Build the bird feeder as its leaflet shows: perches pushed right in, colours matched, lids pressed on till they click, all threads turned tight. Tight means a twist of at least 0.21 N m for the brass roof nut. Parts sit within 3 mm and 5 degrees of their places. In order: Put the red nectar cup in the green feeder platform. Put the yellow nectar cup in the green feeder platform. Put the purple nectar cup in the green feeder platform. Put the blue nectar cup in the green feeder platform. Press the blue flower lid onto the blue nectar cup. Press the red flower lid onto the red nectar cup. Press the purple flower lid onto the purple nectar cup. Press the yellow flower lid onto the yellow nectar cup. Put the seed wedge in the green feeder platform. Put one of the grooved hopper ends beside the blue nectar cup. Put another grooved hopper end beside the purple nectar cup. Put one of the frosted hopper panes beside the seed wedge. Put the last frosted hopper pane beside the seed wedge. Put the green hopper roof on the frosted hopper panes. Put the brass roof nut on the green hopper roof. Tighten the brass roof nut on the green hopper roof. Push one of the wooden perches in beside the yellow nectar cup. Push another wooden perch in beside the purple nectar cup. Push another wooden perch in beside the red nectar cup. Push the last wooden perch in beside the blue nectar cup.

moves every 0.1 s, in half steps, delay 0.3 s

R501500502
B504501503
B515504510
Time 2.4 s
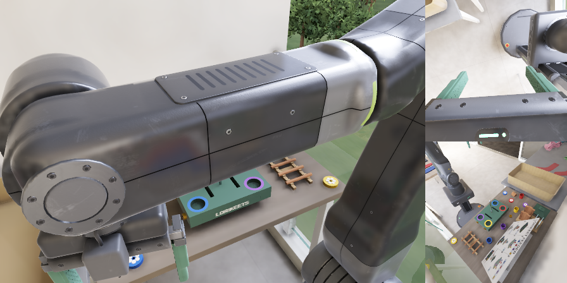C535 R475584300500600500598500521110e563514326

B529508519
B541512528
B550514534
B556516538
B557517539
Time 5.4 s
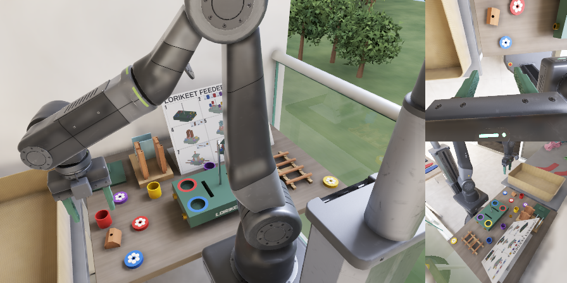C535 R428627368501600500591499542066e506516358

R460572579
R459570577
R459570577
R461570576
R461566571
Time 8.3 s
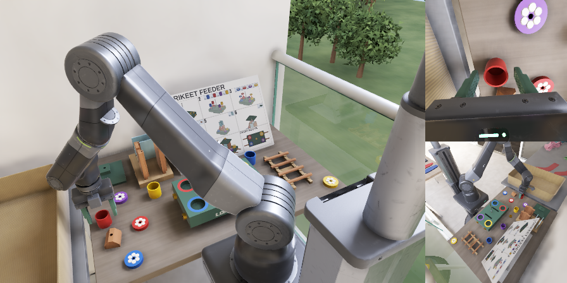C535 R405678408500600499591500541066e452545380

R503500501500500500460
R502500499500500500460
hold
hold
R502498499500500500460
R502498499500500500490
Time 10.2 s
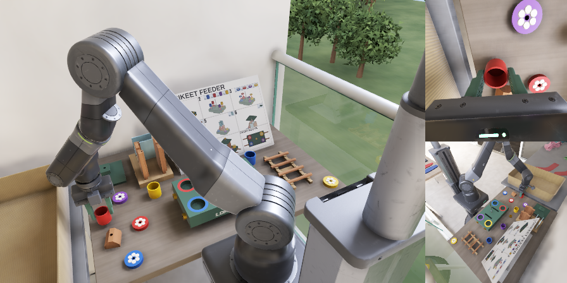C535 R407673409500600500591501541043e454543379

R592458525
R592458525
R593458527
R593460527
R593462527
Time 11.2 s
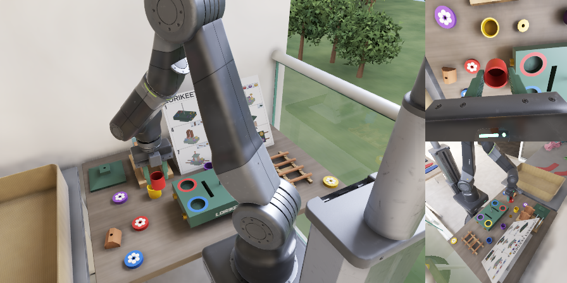C535 R451652422499600499591501541043e491521381

R555518515
R533512510
hold
R504500500
hold
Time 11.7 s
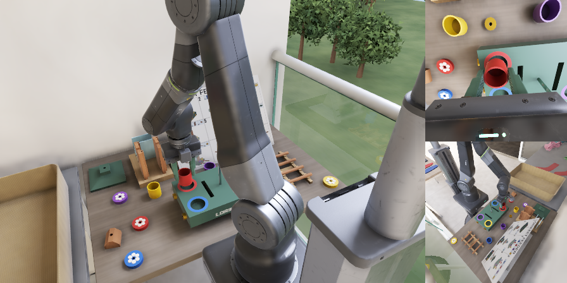C535 R472655429499600499591501541043e499520384

hold
hold
hold
R500500500
R500502500
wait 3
R497504499
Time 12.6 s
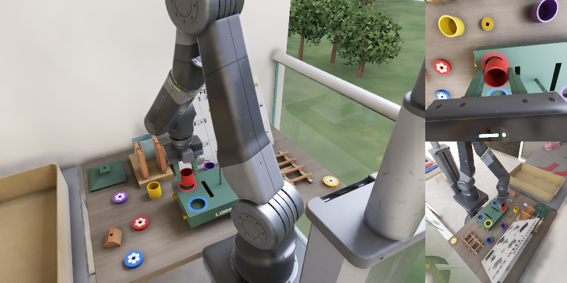C535 R473656429500600500591501541043e498520385

R497512497
R497520497
R499522498
R502522499
R502520499
R502514499
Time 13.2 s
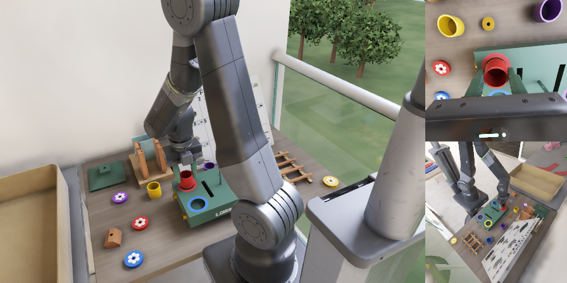C535 R472658429500600500591500541043e496521386

hold
hold
R500500500500500500515
hold
hold
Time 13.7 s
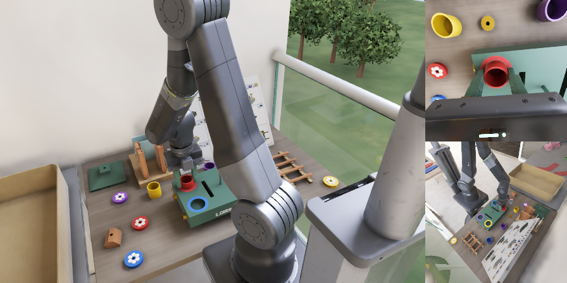C535 R472663429500600500591500541043e493523389

R502500499
hold
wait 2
R500482500
R498466501500500500508
R483448505
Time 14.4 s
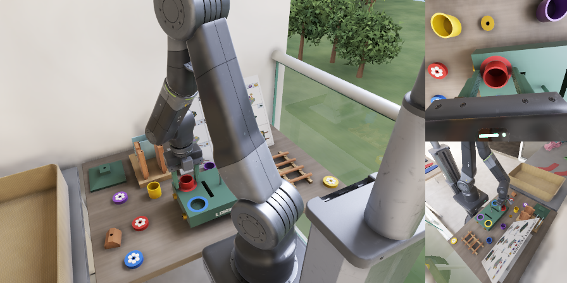C535 R472663429500600500591500541058e493523389

R464440513
R444464522
R429500527
R421534530
R423550529
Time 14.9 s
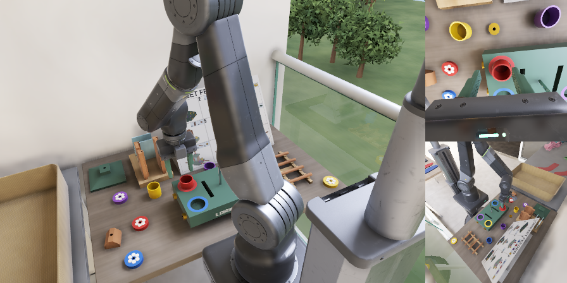C535 R467651431500600500591500541058e498520384

R429554527
R439548525
R457534517
R474520509
R488506503503500501500
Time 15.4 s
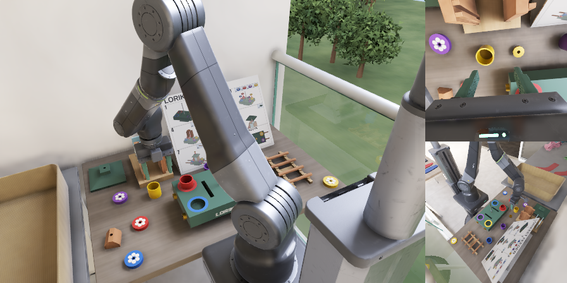C535 R448661438500600499591500541066e482528393

R498500501
hold
hold
hold
hold
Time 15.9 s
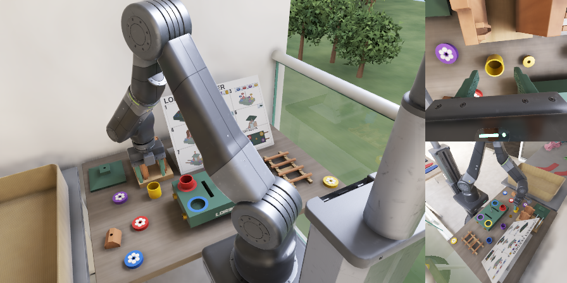C535 R441666440500600500591500541066e475533396

R504498498
R504496498
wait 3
R500508496
R499518492
R499534492
R501548493
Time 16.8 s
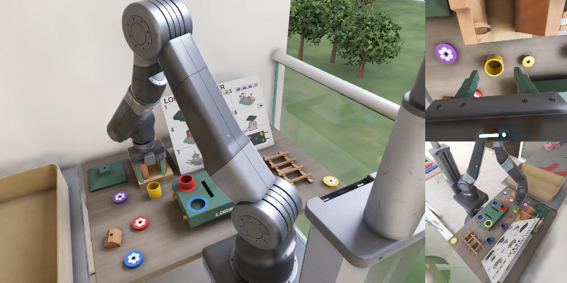C535 R441666440500600500591500541066e475533396

R502548495
R501538497
R502522499
hold
R502498499
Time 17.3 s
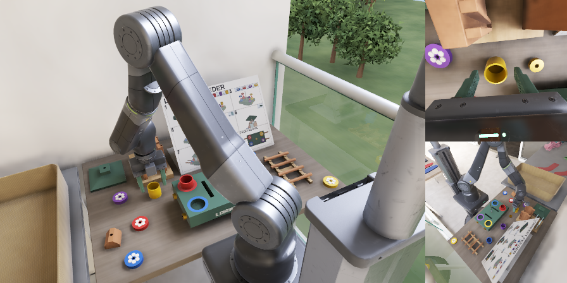C535 R441675439500600500591500541066e469538399

R502496499500500500460
R502498499500500500460
R502498499500500500460
hold
R502498499500500500460
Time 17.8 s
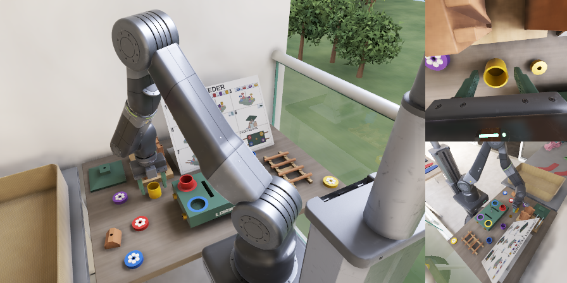C535 R441678439500600500591500541066e468540400

R502498499500500500460
R502498499500500500490
R502500499501500502490
R502500499501500502490
hold
hold
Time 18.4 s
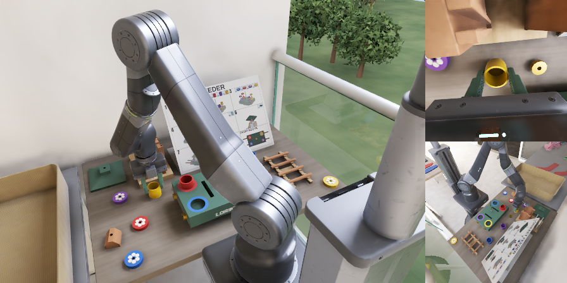C535 R441678439500600500591500541043e468540400

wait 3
R504480498
R509460500
R537446510
R566446521
R586448528
R591450528
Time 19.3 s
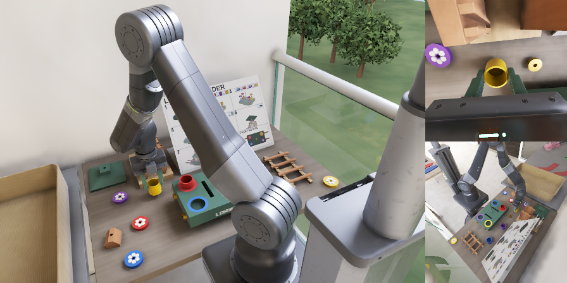C535 R442673439500600500591500541043e471537399

R591450528499500498500
R591452528
R592452530
R592452530
R591452528
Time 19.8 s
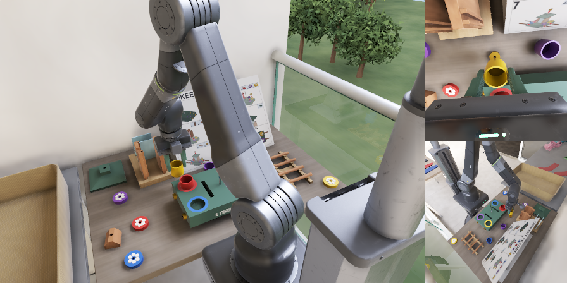C535 R465659447499600500591501541043e488527398

R592456525
R591468519
R589482509
R587504495
R586522482
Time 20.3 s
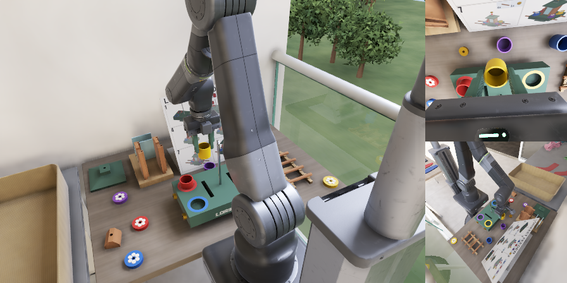C535 R489647455499600500591501541043e505521394

R578534474
R569538472
R549530478
R531518486
R514506492
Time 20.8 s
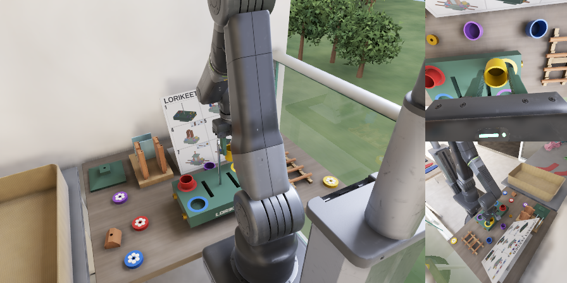C535 R510650452500600500591501541043e513520394

hold
R499500498
hold
hold
R499506498
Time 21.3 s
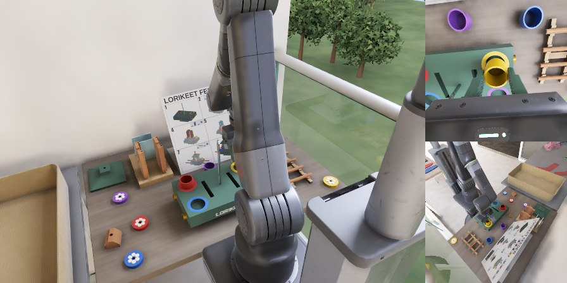C535 R517655449500600500591500541043e515520396

R497514499
R497520499
R499522498
R501524497
R500522500
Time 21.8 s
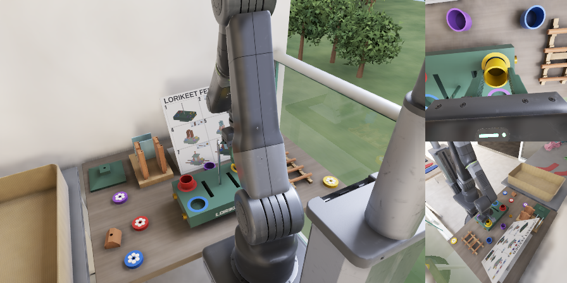C535 R517657449500600500591500541043e515521398

R500514500
hold
hold
R499500498500500500515
hold
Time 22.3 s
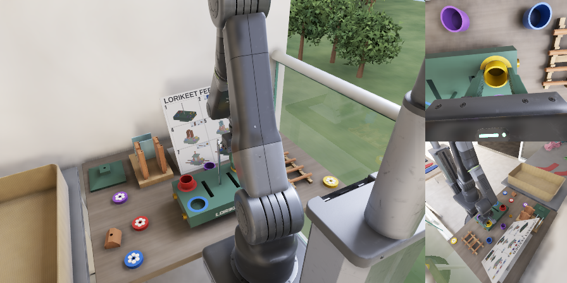C535 R517662449500600500591500541043e513523403

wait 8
R499500498
hold
hold
hold
R500484500
R498468501500500500508
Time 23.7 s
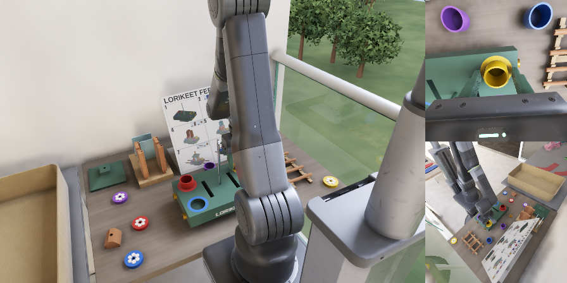C535 R517662449500600500591500541058e513523403

R485448506
R468440516
R448464527
R436500534
R431534537
R432550539
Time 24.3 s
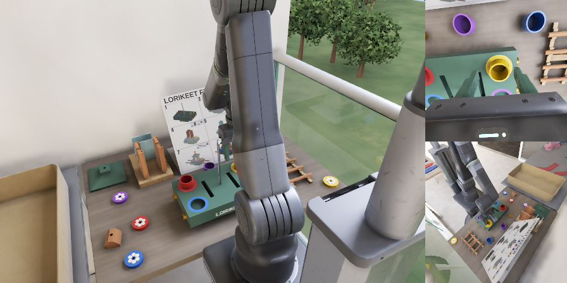C535 R513653451500600500591500541066e514520395

R436554534
R443548529
R460534519
R477520512
R492508506
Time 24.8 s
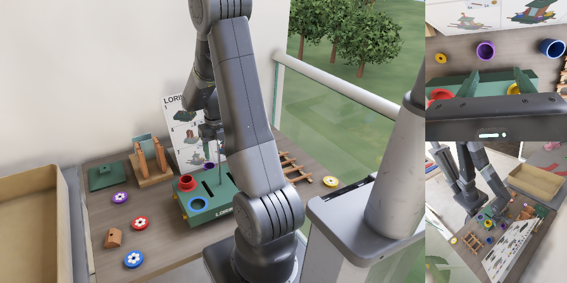C535 R496661461501600499591500541066e503527407

R498502501
hold
hold
hold
R499506498
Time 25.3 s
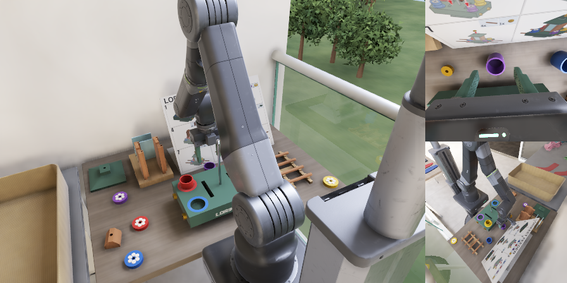C535 R489666464500600500591500541066e498531413

R498518496
R500536496
R501548497
R499546498
R499538498
R501520497
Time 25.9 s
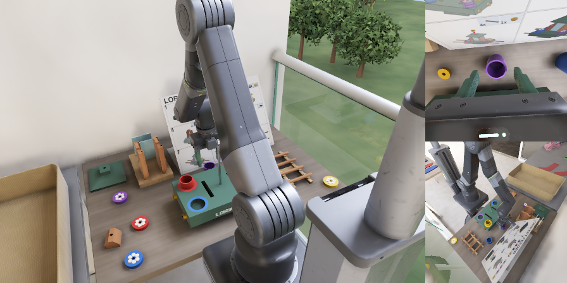C535 R489670464500600500591500541066e497533415

R502506499
hold
R502498499501500502460
R501498497501498502460
R501498497500500500460
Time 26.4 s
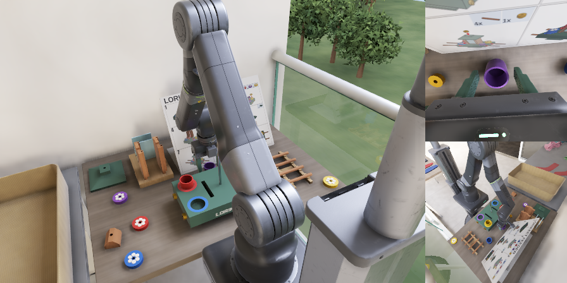C535 R489679464500600500591500541066e494538421

R500498500500500500460
R500498500500500500490
R501500497500500500490
R501500497500500500490
hold
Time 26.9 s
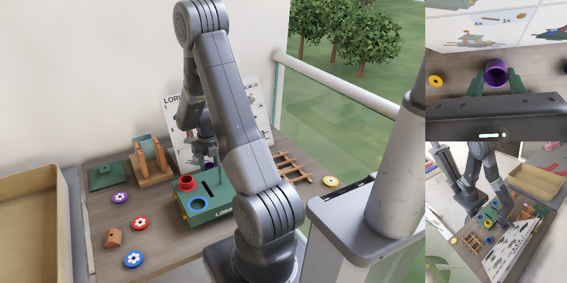C535 R489678464500600500591500541043e494538421

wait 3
R502478499
R505454498
R521430497
R540414496
R550406495
R554408494
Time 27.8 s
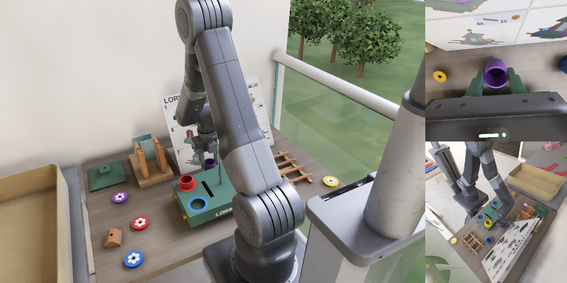C535 R490672464500600500591500541043e496535418

R558418488
R560430478
R566450462
R569468448
R568488435
